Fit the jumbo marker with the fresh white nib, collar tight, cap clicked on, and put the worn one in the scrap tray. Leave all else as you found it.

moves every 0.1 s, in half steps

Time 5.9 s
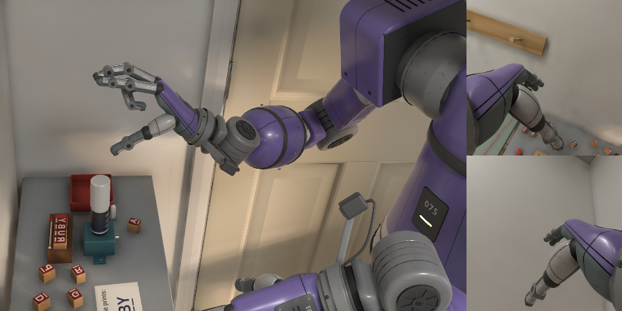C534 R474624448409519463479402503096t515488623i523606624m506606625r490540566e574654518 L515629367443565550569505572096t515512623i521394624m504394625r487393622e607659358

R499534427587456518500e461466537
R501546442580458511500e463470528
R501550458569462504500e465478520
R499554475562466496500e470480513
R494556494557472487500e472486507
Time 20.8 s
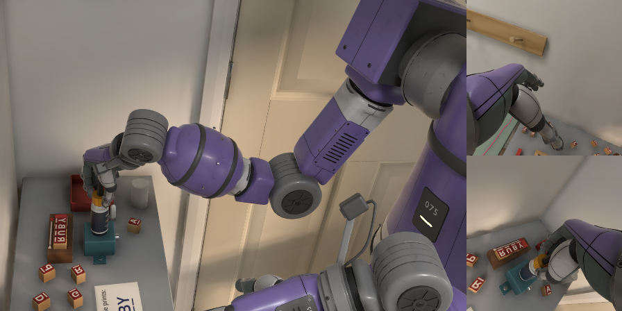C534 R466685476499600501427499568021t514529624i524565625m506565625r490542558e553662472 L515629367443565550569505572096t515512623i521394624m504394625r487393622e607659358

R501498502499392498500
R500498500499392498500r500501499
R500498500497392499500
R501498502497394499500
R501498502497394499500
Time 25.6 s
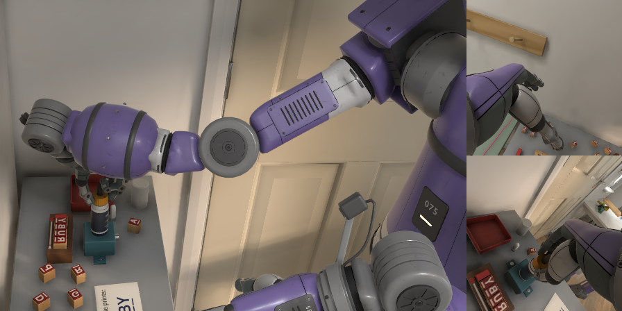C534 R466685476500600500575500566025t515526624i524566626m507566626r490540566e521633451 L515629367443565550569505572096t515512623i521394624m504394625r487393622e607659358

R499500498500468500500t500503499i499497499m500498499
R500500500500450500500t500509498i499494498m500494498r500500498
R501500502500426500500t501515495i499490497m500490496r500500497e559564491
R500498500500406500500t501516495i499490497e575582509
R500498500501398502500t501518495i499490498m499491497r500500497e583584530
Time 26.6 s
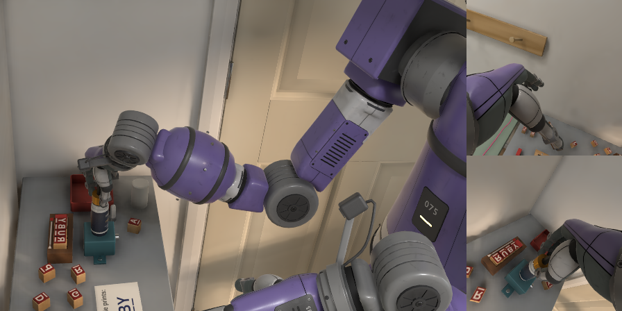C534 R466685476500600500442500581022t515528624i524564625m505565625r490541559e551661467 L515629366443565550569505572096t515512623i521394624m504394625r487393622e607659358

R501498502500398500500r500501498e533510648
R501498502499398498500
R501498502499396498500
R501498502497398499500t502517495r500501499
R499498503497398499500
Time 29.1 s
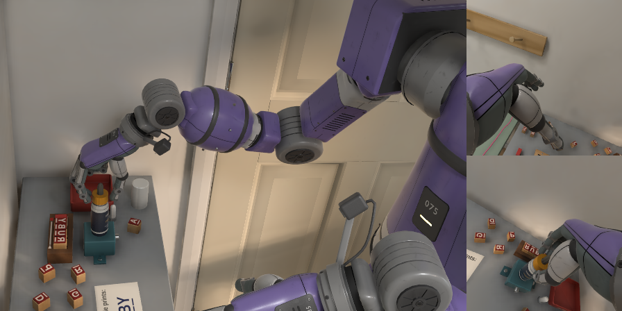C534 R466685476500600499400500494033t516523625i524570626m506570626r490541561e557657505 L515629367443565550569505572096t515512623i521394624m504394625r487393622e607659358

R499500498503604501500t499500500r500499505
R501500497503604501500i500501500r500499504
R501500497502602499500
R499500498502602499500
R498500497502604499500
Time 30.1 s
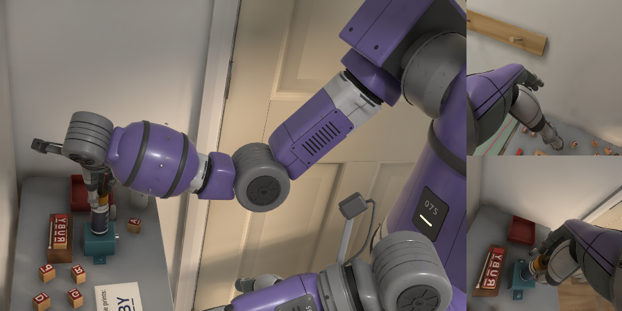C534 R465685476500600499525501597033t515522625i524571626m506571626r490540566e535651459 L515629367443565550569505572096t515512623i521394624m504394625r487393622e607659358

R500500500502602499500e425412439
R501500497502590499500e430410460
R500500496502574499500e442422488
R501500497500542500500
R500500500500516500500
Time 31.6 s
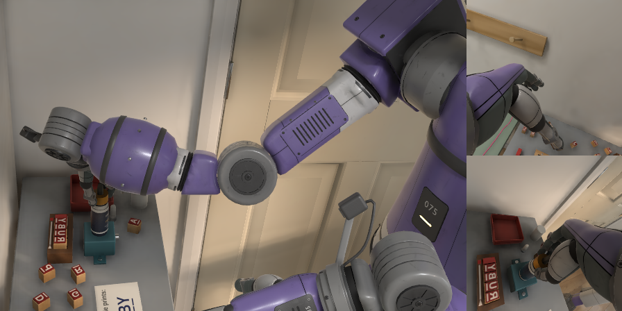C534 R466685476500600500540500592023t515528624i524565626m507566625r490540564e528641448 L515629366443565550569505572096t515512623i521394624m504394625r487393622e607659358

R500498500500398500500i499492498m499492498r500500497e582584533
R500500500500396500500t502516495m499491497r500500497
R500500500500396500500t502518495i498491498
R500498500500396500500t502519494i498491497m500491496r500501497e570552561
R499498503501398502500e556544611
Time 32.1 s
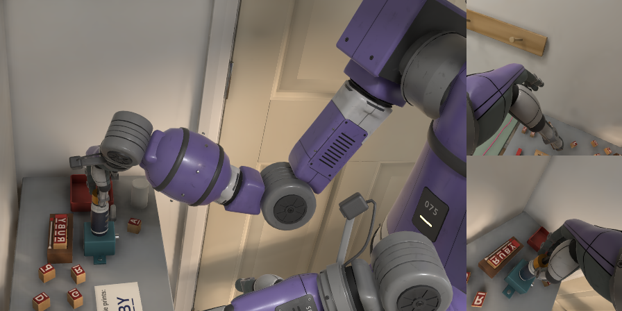C534 R466684476500600500450500587022t515529624i524565626m506565625r490541559e548659459 L515629366443565550569505572096t515512623i521394624m504394625r487393622e607659358

R499498503500396500500r500501497e543530656
R501498502500394500500e533512652
R500498500499398498500
R500498500497398499500t501518494m500491497r500501499
R501498502497398499500
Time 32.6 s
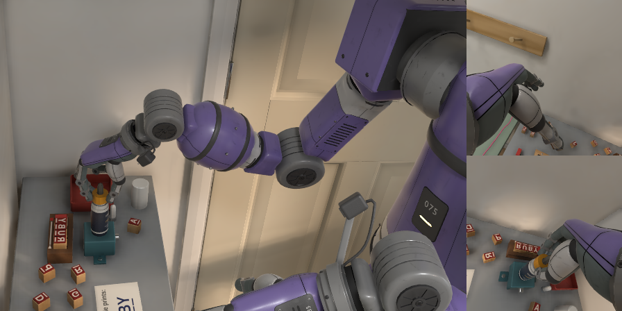C534 R466684476500600501400500510022t515529624i524565625m506565625r490542557e557662493 L515629367443565550569505572096t515512623i521394624m504394625r487393622e607659358

R499498503497398499500
R498498501497398499500
R498498501497398499500
R498498501498400501500
R498498501498412501500
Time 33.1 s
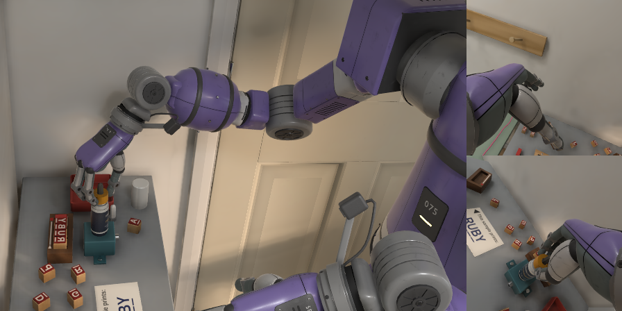C534 R466684476499600501432500427022t516528624i524565625m506565625r490542556e551650514 L515629367443565550569505572096t515512623i521394624m504394625r487393622e607659358

R498498501497426499500
R498498501499456498500
Rt500519495m500492497r500501499
R500498500500498500500
Rt498513497i499494499m500495498
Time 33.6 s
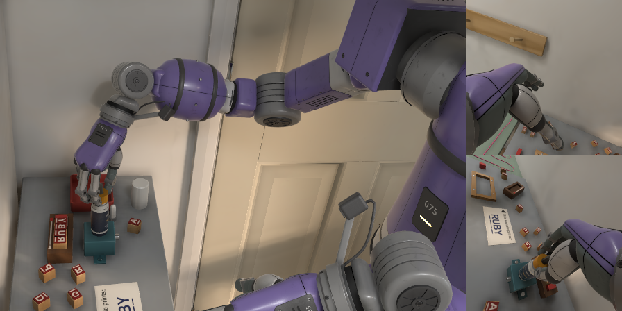C534 R466684476500600500453500411022t516528624i524565625m506565625r490543555e545645516 L515629367443565550569505572096t515512623i521394624m504394625r487393622e607659358

R500496500
R499490498
R497482499m500494498
R497462499t500515495i499492497m500492497
R500440500t500517495e490488506
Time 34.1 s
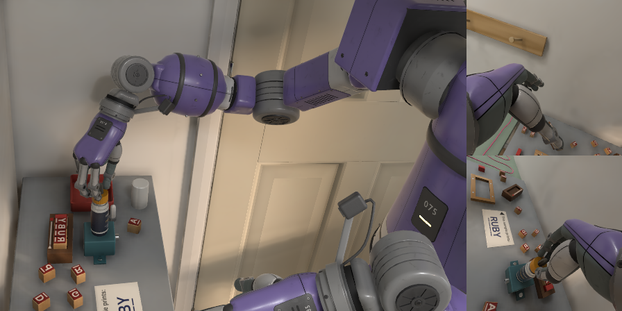C534 R465679476499600500453499412010t514536622i523560624m506561624r490543555e544644517 L515629367443565550569505572096t515512623i521394624m504394625r487393622e607659358

R508432498t502516495i499492498m500492497
R517440493t502505499
R531468486i500499500m500499500
R547510482t501501500i500498500m500498500
R557552478t499492504i501501502m500501503r500497511
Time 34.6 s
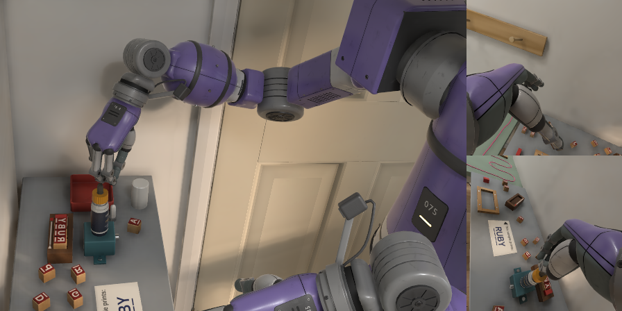C534 R473672473500600500453500412000t516544620i523556623m506556623r490543556e547643519 L515629367443565550569505572096t515512623i521394624m504394625r487393622e607659358

R557576478t499494504m500500503
R538562485t499496503i501499501m500499502
R513524495t500502501i500496500m500496500
Rt500504500i500495500m500495500
Rt500504500i500496500m500495500
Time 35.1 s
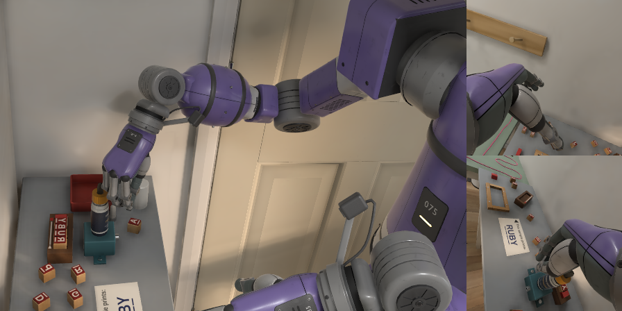C534 R480682470500600500453500412000t515540624i524553625m506553625r490540566e555648519 L515629367443565550569505572096t515512623i521394624m504394625r487393622e607659358

R500498500500502500500t500495500i500505500m500505500
R498492501500508500500t500489500i500511500m500512500
R497484502500514500500t500484500i500517500m500517500
R490476503500524500500t500482500i500518500m500518500
R482472506500530500500t500481500i500518500m500518500
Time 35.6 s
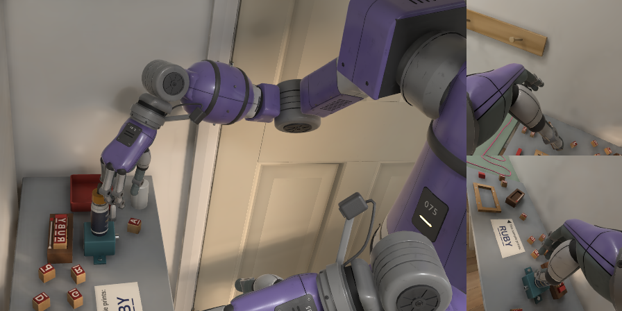C534 R478678471500600500442500418034t515523624i524572625m506571625r490540566e556648519 L515629367443565550569505572096t515512623i521394624m504394625r487393622e607659358

R477472509500534500500t500486500i500513500m500513500
R472476512500534500500
R469484514500536500500
R466490513500534500500
R468498512500534500500
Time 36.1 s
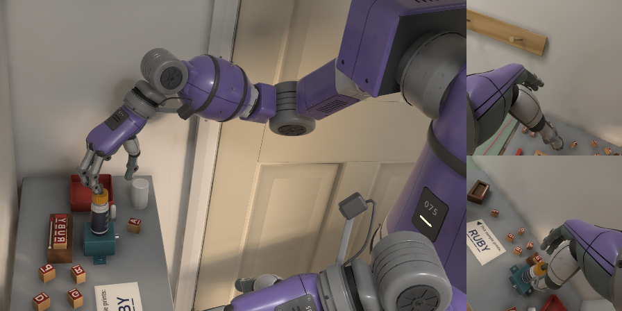C534 R470673474500600500420500440055t515512624i524581625m506581625r490540566e553649517 L515629367443565550569505572096t515512623i521394624m504394625r487393622e607659358

R469502511500532500500
R476506510500524500500
R483504507501520502500
R492504502501530502500
R497502499500548500500
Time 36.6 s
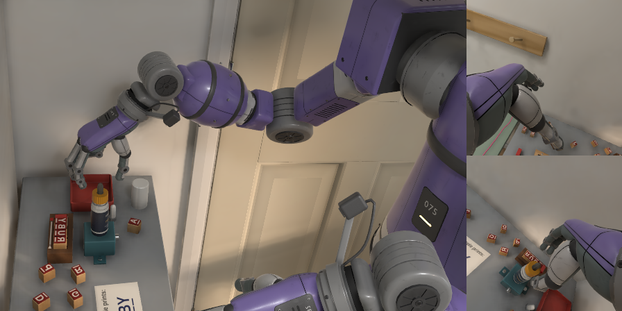C534 R466674476500600500407500464055t515512624i524581625m506581625r490540566e552651513 L515629367443565550569505572096t515512623i521394624m504394625r487393622e607659358

R501500497500574500500e507534445
R502500499502598499500
R501500497500610500500
R499500498501612502500
R499500498502614499500
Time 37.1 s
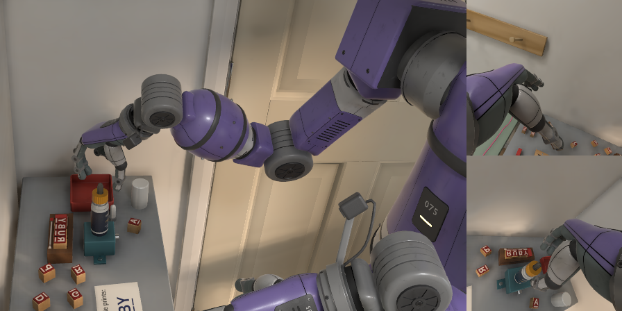C534 R466674476500600499414500551055t515512624i524582625m506581625r490540566e551659493 L515629367443565550569505572096t515512623i521394624m504394625r487393622e607659358

R500500500502612499500
R499500498502612499500
R498500501502612499500e446472388
R498498501502612499500e448458364
R499500498502608499500e447438357
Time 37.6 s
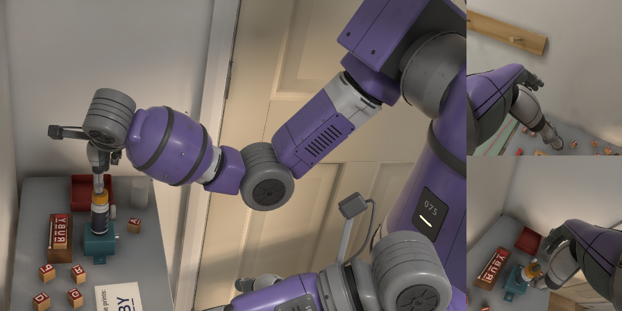C534 R465674476499600499498501600055t515512624i524582625m506581625r490540566e538654464 L515629367443565550569505572096t515512623i521394624m504394625r487393622e607659358

R501502495501598497500e447426382
R502502496501576497500e452428426
R501502497501542497500
hold
hold
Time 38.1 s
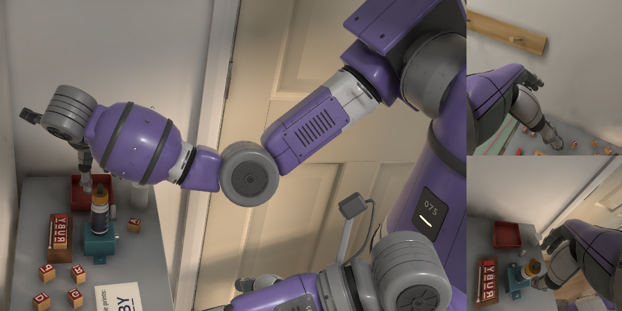C534 R466674476500600500542500591055t515512624i524582625m506581625r490540566e529641447 L515629367443565550569505572096t515512623i521394624m504394625r487393622e607659358

R500500500500500500500
hold
R500504500t500504500i500497500m500497500
R500514500t500506500i500495500m500495500
R502524499i500495500m500495500
R502534499t500505500i500495500m500495500
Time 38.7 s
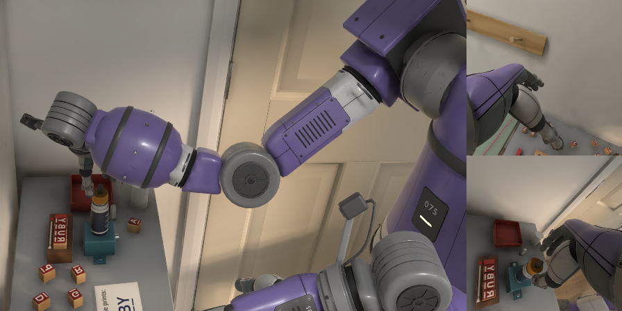C534 R466678476500600500542500591045t515517624i524577625m506576625r490540566e529641448 L515629367443565550569505572096t515512623i521394624m504394625r487393622e607659358

R500536500t500504500i500495500m500495500
R500532500t500504500i500495500m500495500
R500524500t500504500i500495500m500495500
R500516500t500504500i500495500m500495500
Rt500504500i500495500m500495500
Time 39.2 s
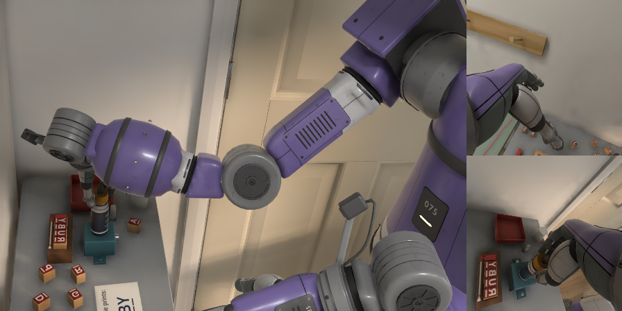C534 R466684476500600500542500591031t515523624i524569625m506569625r490540566e530643448 L515629367443565550569505572096t515512623i521394624m504394625r487393622e607659358

R500502500t500504500i500495500m500495500
Rt500504500i500495500m500495500
Rt500504500i500501500m501500500
Rt500504500i500501500
Rt500503499i499496499m500497499
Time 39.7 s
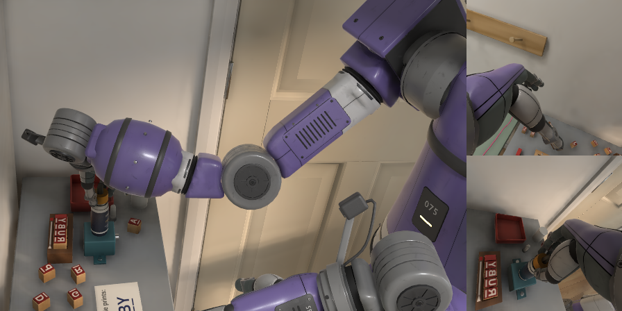C534 R466684476500600500542500591025t515527625i524568626m507567626r490540566e530643448 L515629367443565550569505572096t515512623i521394624m504394625r487393622e607659358

Rt500509497i499491498m499492497r500500498
R500500500500496500500t501515495i499488497m499488496r500500497
R500500500500482500500t501517495
R499498498500464500500r500500497e530534515
R499498498500434500500i498490497r500500497e551556532
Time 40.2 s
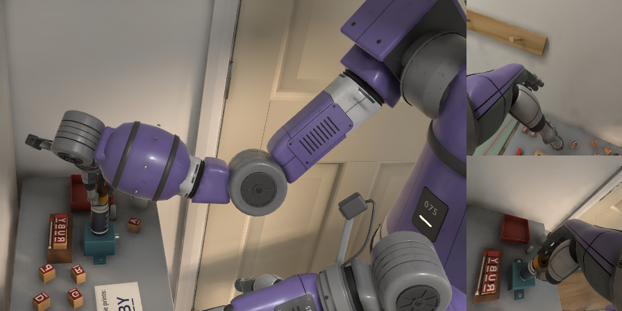C534 R466684476501600500524500597022t515528624i525565625m506565625r490540562e533646449 L515629367443565550569505572096t515512623i521394624m504394625r487393622e607659358

R500498500500408500500
R500498500498396501500t501515496i498491498m500491497r500500497
R500498500500396500500t501517495i498490497m500491496e572554555
R500496500501394502500r500501497e560548599
R500496500501394502500r500501497e544532650
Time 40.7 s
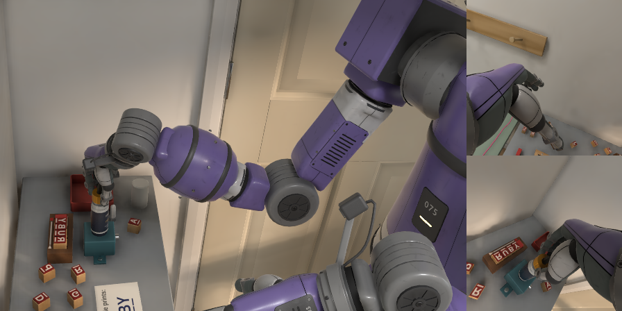C534 R466684476500600501436499577022t515528624i524565625m506565625r490541558e550661465 L515629366443565550569505572096t515512623i521394624m504394625r487393622e607659358

R500496500500394500500t502517495e534512656
R500496500499394498500
R500496500497396499500r500501499
R500496500497394499500
R500496500497396499500
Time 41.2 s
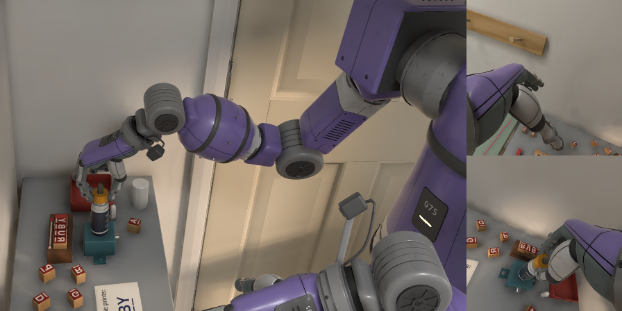C534 R466684476500600501400500491022t515528624i524565625m506565625r490542556e557660498 L515629367443565550569505572096t515512623i521394624m504394625r487393622e607659358

R500496500497396499500
R500496500497396499500
R500498500499398498500
R498498501497408499500
R500498500497426499500
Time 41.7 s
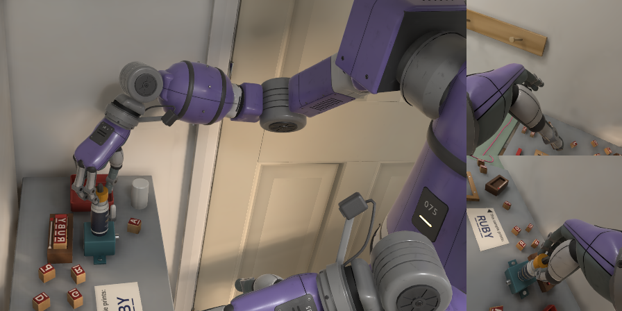C534 R466683476500600500443500418022t515528624i524565625m506564625r490542556e548647516 L515629367443565550569505572096t515512623i521394624m504394625r487393622e607659358

R500498500497458499500
hold
R500500500500498500500
hold
hold
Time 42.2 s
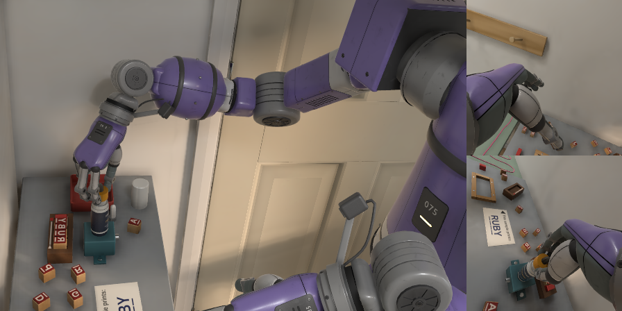C534 R466683476500600500454500411022t515528624i524565625m506564625r490542556e545644516 L515629367443565550569505572096t515512623i521394624m504394625r487393622e607659358

R500492500
R500482500
R500466500e494494501
R503452501e493490504
R510434497e493486511
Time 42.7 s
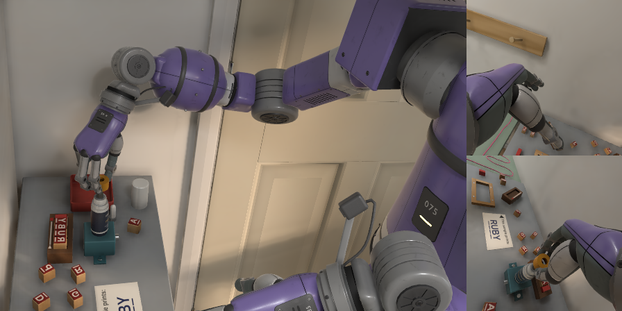C534 R466675476500600500454500411022t515528624i524565625m506564625r490542556e544643517 L515629367443565550569505572096t515512623i521394624m504394625r487393622e607659358

R523432491
R543464482
R559506477
R564552474
R556580477
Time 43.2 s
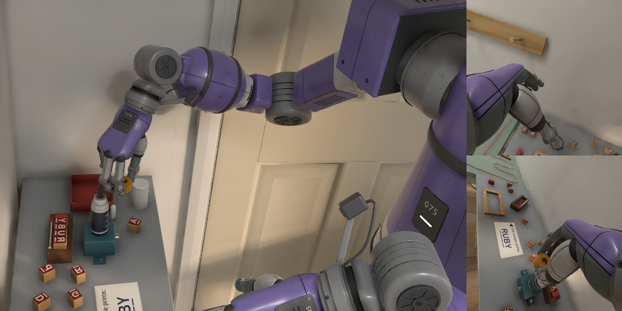C534 R479674471500600500453500412022t515528624i524565625m506564625r490542556e551645520 L515629367443565550569505572096t515512623i521394624m504394625r487393622e607659358

R547600482t501518495m500492498r500501500
R538608485
R528608488
R522606490e535530473
R513600495e524526470
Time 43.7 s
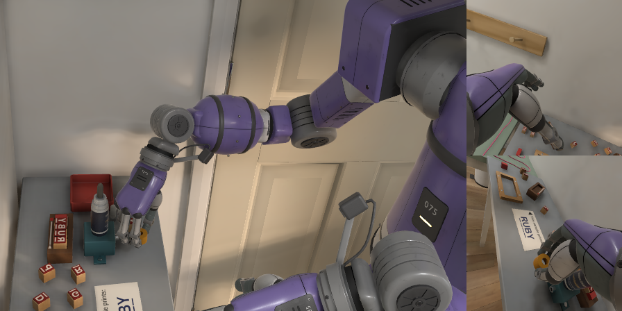C534 R487702468500600500454500411022t515528624i524565625m506564626r490543556e564654515 L515629367443565550569505572096t515512623i521394624m504394625r487393622e607659358

R508590498
R504566500
R502542499
R500518500
R500506500
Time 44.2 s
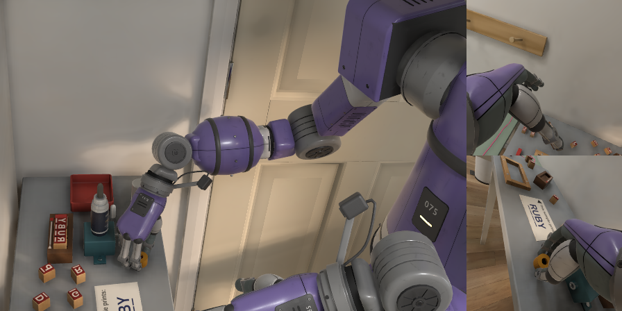C534 R487714467500600500453500411022t515528624i524565625m506564626r490543556e566657511 L515629367443565550569505572096t515512623i521394624m504394625r487393622e607659358

hold
hold
R500504500502498499500t501513497i499494499m500494498
R500502500500496500500t500504499i500498499m500498499
Rt500499500i500501500m500501500
R501504502t500499500i500502500m500502500
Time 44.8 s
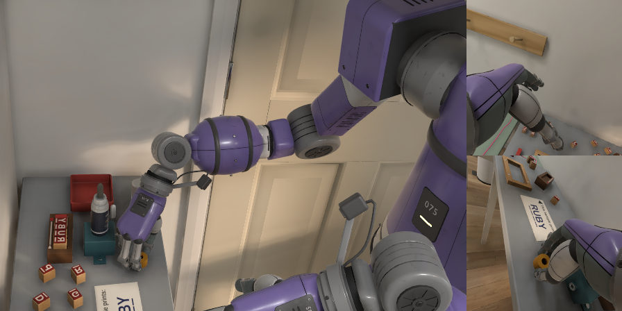C534 R487714467499600500455500411024t515527624i524566625m506565626r490543556e565657511 L515629367443565550569505572096t515512623i521394624m504394625r487393622e607659358

Rt500498500i500502500m500502500
R501500502t500497500i500502500m500502500
R501484502t500493500i500506500m500508500r500499502
R501460502501500502500t500492500i500507500m500508500r500498506
R497430502506500510500t500496500i500504500m500505500r500497507
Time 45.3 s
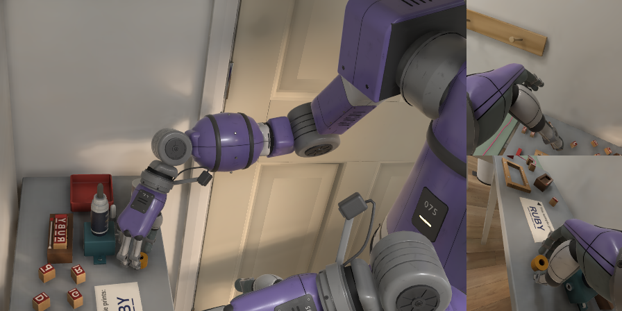C534 R487711467499600500455500411036t515521624i524572625m506573626r490542558e566656512 L515629367443565550569505572096t515512623i521394624m504394625r487393622e607659358

R492410502512498521500r500498506
R485402506513498527500t500501500m501499500r500499504e509488523
R477404509514500529500r500500503
R466406513514500529500
R454410516514500529500
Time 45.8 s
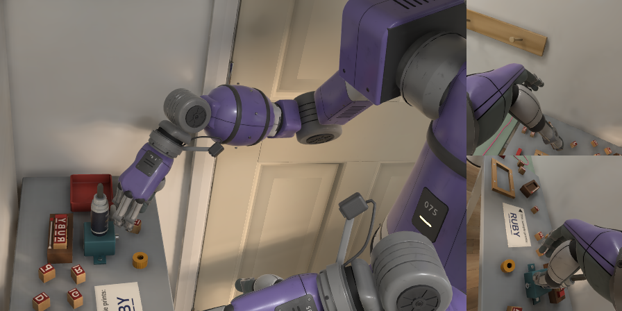C534 R482686470476596512455500410038t515520624i524573625m507573626r490540566e566652519 L515629367443565550569505572096t515512623i521394624m504394625r487393622e607659358

R443424522514498529500
R440440524513498527500
R446466522510500522500
R459490517506500515500
R477502509
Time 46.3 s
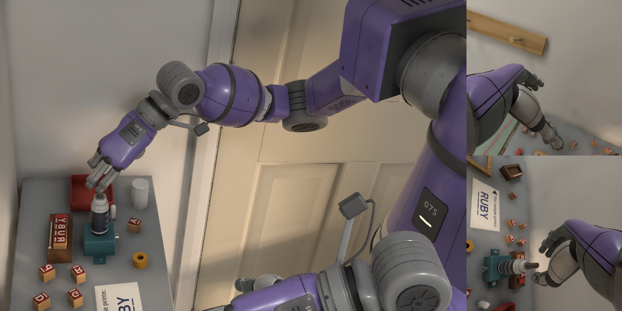C534 R468674475457588521456500410038t515520624i524573625m507573626r490540566e559649521 L515629367443565550569505572096t515512623i521394624m504394625r487393622e607659358

R492502502502500503500
hold
hold
R502508499t500502500i500497500m500497500
R502516499t500504500i500495500m500494500
